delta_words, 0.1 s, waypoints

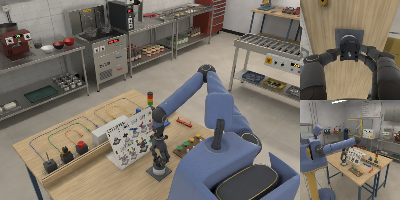R 54 1257 1256, 4 100 -2, 69 -4 -72, 51, tips 0 -38 176, 15 35 178, -15 35 178. Base. Camera 1372, 0 53 85, 100 1 0

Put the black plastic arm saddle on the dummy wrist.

R down 8 tipnear 1 tipleft 1 close 15t500515497i500488498m500488498 B500500500
